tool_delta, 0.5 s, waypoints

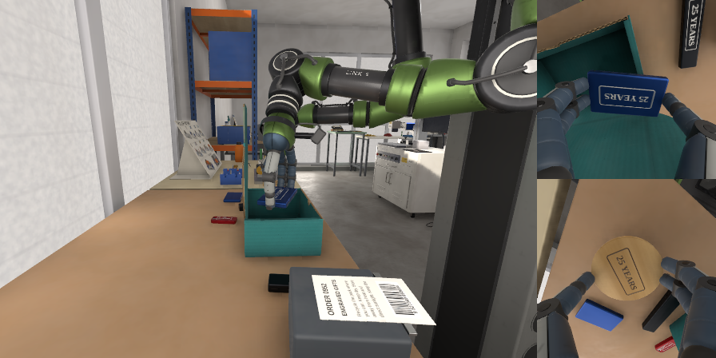R 24 213 898, 1 100 0, 65 0 -76, 82, tips 0 -49 145, 12 50 146, -12 49 146. L 22 140 500, 1 100 7, -32 7 -94, 89, tips 0 53 145, 12 -53 146, -12 -53 147. Base. Camera 271, 0 22 97, 100 -1 0

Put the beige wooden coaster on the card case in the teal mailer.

R500500500500500500485t500512500i500489500m500490500 L470437574492503514485t500488501i500510500m500510501 B500500500
